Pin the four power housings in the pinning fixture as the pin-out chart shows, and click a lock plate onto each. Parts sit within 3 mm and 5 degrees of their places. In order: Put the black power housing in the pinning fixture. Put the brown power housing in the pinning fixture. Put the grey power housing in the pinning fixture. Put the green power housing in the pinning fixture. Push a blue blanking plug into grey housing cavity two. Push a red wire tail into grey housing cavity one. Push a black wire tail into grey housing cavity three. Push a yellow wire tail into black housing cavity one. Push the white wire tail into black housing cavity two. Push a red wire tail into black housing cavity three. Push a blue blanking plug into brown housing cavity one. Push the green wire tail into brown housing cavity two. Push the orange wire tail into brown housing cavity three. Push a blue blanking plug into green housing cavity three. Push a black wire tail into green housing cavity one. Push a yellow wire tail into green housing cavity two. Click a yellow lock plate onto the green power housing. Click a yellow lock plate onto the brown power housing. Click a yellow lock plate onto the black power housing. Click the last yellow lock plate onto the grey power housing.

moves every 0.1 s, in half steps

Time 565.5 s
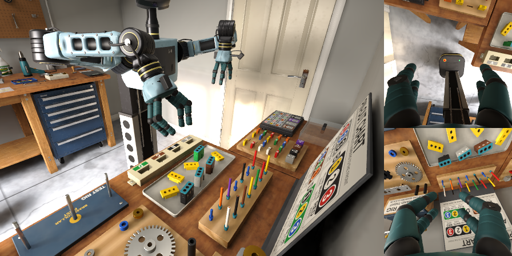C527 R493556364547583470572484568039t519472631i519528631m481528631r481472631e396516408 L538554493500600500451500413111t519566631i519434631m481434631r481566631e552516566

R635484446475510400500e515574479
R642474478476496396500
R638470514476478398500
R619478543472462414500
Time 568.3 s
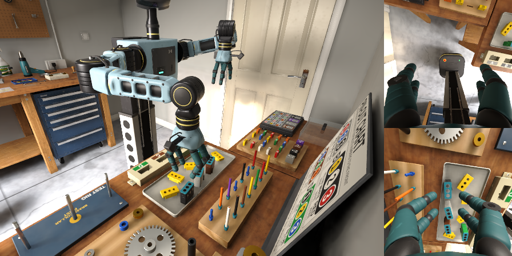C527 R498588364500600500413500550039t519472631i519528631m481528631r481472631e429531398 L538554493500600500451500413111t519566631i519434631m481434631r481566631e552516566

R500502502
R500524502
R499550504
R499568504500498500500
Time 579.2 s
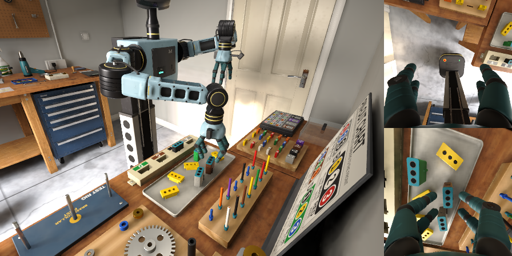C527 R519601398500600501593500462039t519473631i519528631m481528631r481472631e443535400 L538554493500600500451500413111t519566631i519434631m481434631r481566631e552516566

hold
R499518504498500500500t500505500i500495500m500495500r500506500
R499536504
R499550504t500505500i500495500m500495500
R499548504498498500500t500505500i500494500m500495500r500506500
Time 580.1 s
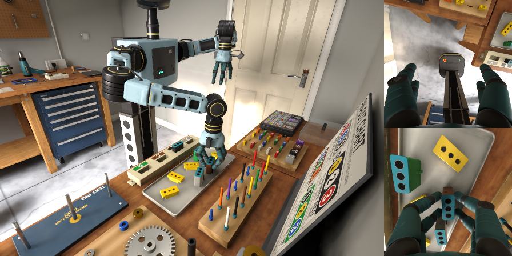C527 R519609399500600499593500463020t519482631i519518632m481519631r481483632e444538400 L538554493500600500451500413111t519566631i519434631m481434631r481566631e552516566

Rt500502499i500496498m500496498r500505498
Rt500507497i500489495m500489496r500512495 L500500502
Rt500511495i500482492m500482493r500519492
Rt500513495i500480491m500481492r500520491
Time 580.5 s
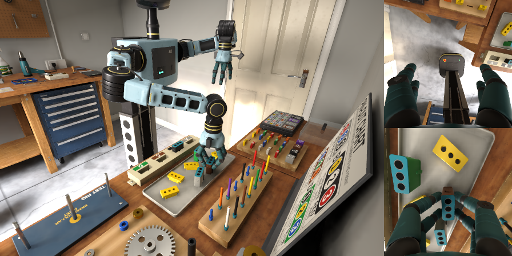C527 R519610399500600499593500463017t519484631i519517631m481517631r481484631e444538400 L538554493500600500451500413111t519566631i519434631m481434631r481566631e552516566

Rt500512495
hold
R498494502i500481492
R498466502t500511496
R493434503500502500500
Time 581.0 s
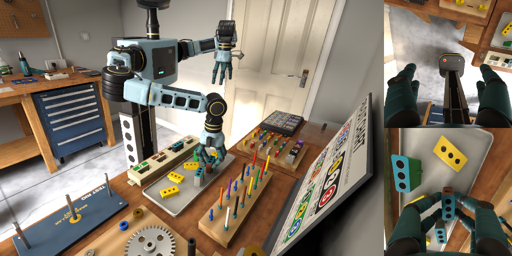C527 R519608399500600499593500463016t519484630i519517631m481517631r481484631e444538400 L538554493500600500451500413111t519566631i519434631m481434631r481566631e552516566

R472406508500506500500
R439398515500512500500
R398422524500518500500
R366452530500524500500
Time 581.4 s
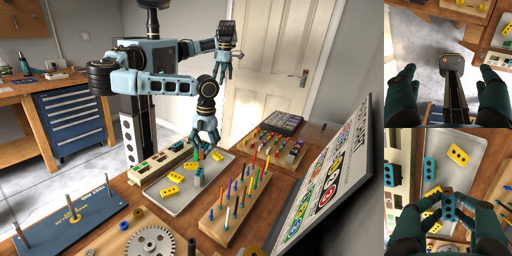C527 R510594401501600499590499457016t519484630i519517631m481517631r481484631e435533398 L538554493500600500451500413111t519566631i519434631m481434631r481566631e552516566

R345482535500530502500
R338496536502532502500
R342510537502530502500
R355522533502528502500
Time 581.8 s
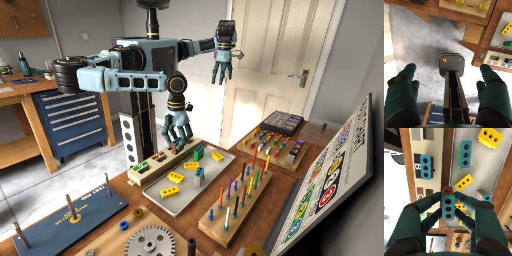C527 R486593405501600499582499443016t519484630i519517631m481517631r481484631e412532400 L538554493500600500451500413111t519566631i519434631m481434631r481566631e552516566

R392542527502520502500
R430552519
R465546511502506502500
hold
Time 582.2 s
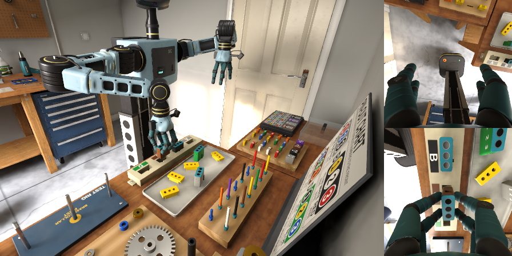C527 R474600408500600499578500438016t519484630i519517631m481517631r481484631e399532404 L538554493500600500452500413111t519566631i519434631m481434631r481566631e552516566

hold
R497502503
hold
hold
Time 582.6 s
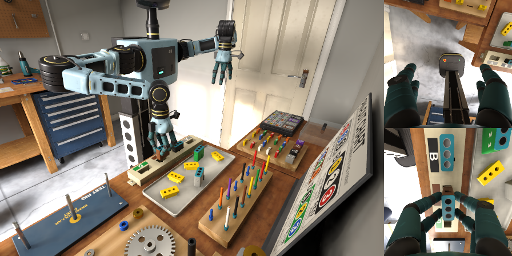C527 R474601408500600499578500437016t519484630i519517631m481517631r481484631e399532404 L538554493500600500451500413111t519566631i519434631m481434631r481566631e552516566

hold
R497502503500502500500
R497506503
R495510505498504500500
R497512503
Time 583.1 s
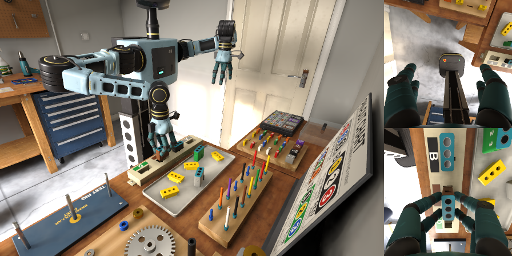C527 R474602408500600499577500436016t519484630i519517631m481517631r481484631e399532404 L538554493500600500451500413111t519566631i519434631m481434631r481566631e552516566

R497514503
R499514504
R499514504
R499514504
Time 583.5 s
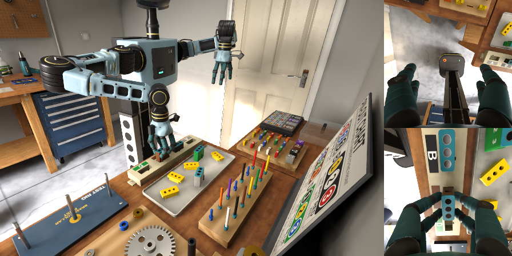C527 R474605408500600499577499436016t519484630i519517631m481517631r481484631e399532404 L538554493500600500451500413111t519566631i519434631m481434631r481566631e552516566

R497514503
R498514502
R498514502
R500514502
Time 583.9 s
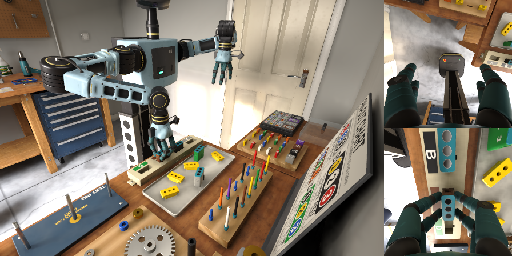C527 R474607408500600499577499436016t519484630i519517631m481517631r481484631e400533404 L538554493500600500451500413111t519566631i519434631m481434631r481566631e552516566

R499508504
R499504504
hold
hold
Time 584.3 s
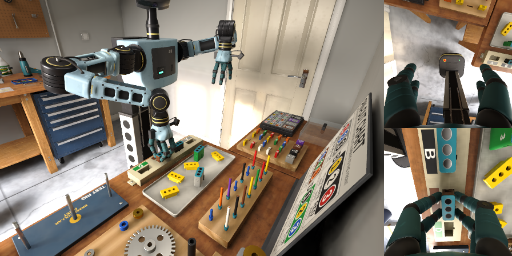C527 R474609408500600499577499436016t519484630i519517631m481517631r481484631e400533404 L538554493500600500451500413111t519566631i519434631m481434631r481566631e552516566

Rt500510497i500482493m500483493r500517493
Rt500504498i500492497m500492497r500508497
Rt500499500i500501500m500501500r500499500
Rt500498500i500503500m500503500r500497500
Rt500497500i500504500m500504500r500496500
hold
Rm500501500
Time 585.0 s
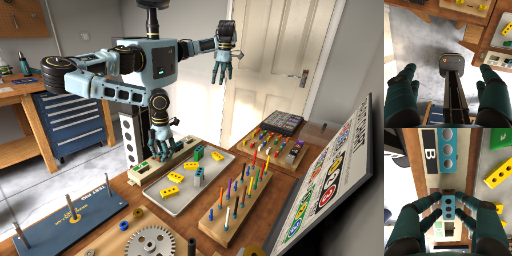C527 R474608408500600499577499436024t519480630i519521631m481521631r481480631e400533404 L538554493500600500451500413111t519566631i519434631m481434631r481566631e552516566

Rt500499500m500501500r500498500
Rt500498500
hold
Rt500499501i500501500r500499500
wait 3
R500464502500502500500t500498500i500502500m500502500r500498500
R502432500500508500500t500494500i500506500m500506500r500494500
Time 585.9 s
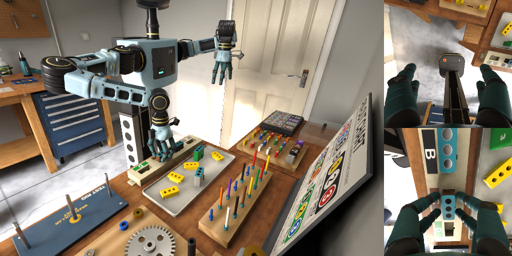C527 R474608408500600499577499436028t519478631i519522631m481522631r481478631e400533404 L538554493500600500451500413111t519566631i519434631m481434631r481566631e552516566

R512412492500530500500
R524416485500556500500
R536440477500578500500
R541466472500592500500
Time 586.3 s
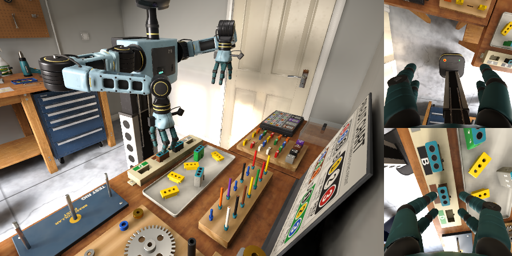C527 R476595406500600499560499420039t519473631i519528631m481527631r481473631e401532403 L538554493500600500451500413111t519566631i519434631m481434631r481566631e552516566

R543486471500596500500
R544494469500598500500
R541498470500598500500e546498486 Le500502500
R541498470500600500500
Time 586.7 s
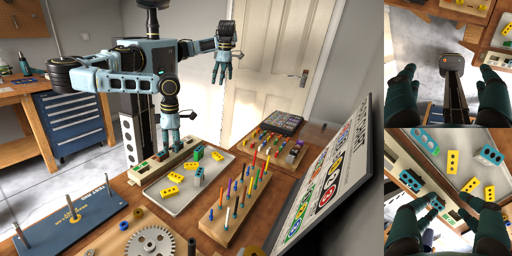C527 R483594401499600500511500401039t519473631i519528631m481528631r481472631e408532401 L538554493500600500451500413111t519566631i519434631m481434631r481566631e552516566

R543498471498600498500
R543498471498600498500
R543500471498598498500
R543500471498598500500
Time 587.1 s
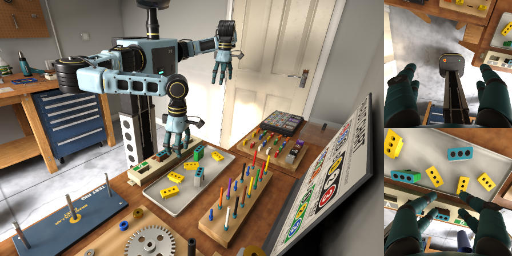C527 R490594396499600501459500409039t519472631i519528631m481528631r481472631e414532399 L538554493500600500451500413111t519566631i519434631m481434631r481566631e552516566

R543500471498598500500
R543500471498598500500
R541500470498598500500
R541498470498600500500
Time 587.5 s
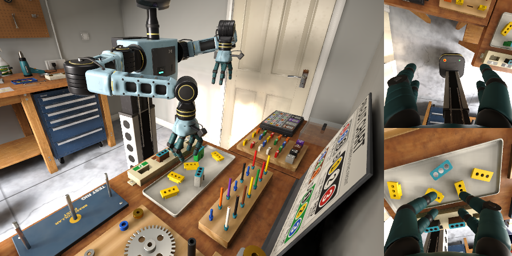C527 R497594391499600501418500443039t519472631i519528631m481528631r481472631e421533398 L538554493500600500451500413111t519566631i519434631m481434631r481566631e552516566

R541498470498600498500e548496496
R543500471498598498500
R541502472498596500500
R539508474498590500500
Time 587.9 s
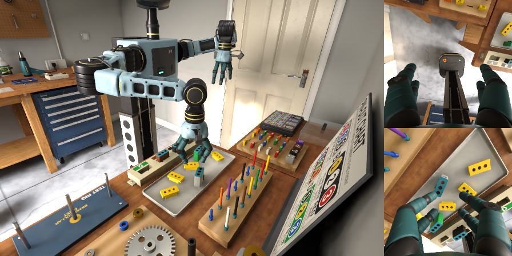C527 R504594386500600501400500492039t519472631i519528631m481528631r481472631e429532398 L538554493500600500451500413111t519566631i519434631m481434631r481566631e552516566

R531524480498574500500
R524540485498554500500
R512536492498532500500
R505524497
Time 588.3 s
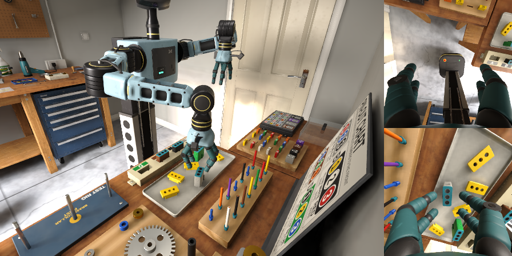C527 R508599383499600501404499527039t519472631i519528631m481528631r481472631e434534398 L538554493500600500451500413111t519566631i519434631m481434631r481566631e552516566

hold
hold
hold
hold
R499518506t500506500i500495500m500495500r500505500
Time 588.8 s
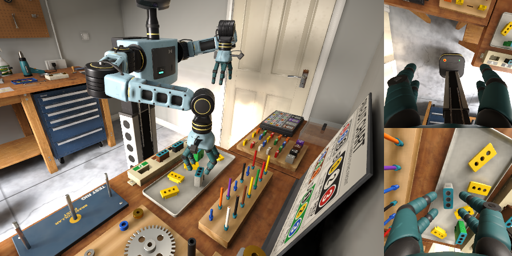C527 R509601382500600500404500529039t519472631i519528631m481528631r481472631e434535398 L538554493500600500451500413111t519566631i519434631m481434631r481566631e552516566

R499536506
R499550506t500506500i500495500m500495500r500505500
R499548506t500506500i500495500m500495500r500505500
R499534504t500506500i500495500m500495500r500505500
